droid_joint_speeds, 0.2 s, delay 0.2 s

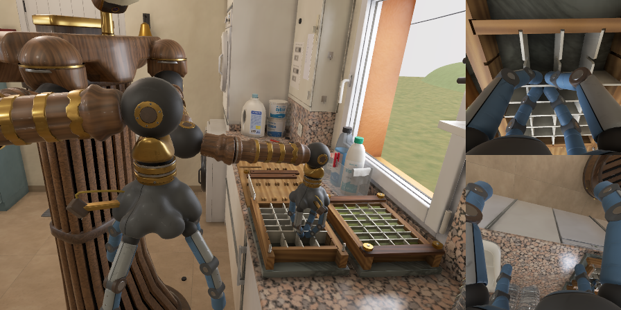R joints 74 96 -82 106 97 -96 -57, 615 -469 323, 0 0 -100, 0 100 0, 195, tips 0 -110 179, 109 0 179, 0 109 179, -109 0 179. L joints -51 79 96 90 -78 -86 36, 727 147 81, -2 -2 -100, -25 -97 3, 13, tips 0 17 178, 16 1 178, -1 -16 177, -15 -1 177. Torso joints 431. Base. Camera 894 -789 697, -41 84 -35, 89 45 4

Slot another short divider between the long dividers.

[0.00, 0.00, 0.00, 0.00, 0.00, 0.00, 0.00, 0.00, 0.000, 0.000, 0.000, 0.000, 0.000, 0.000, 0.000, 0.000, 0.000, 0.000, 0.000, 0.000, -0.02, 0.05, -0.07, 0.06, -0.05, -0.07, -0.02, 0.90, 0.000, 0.005, 0.002, 0.000, 0.000, 0.000, 0.000, 0.000, 0.000, 0.000, 0.000, 0.000, 0.001, 0.000, 0.000, 0.00]
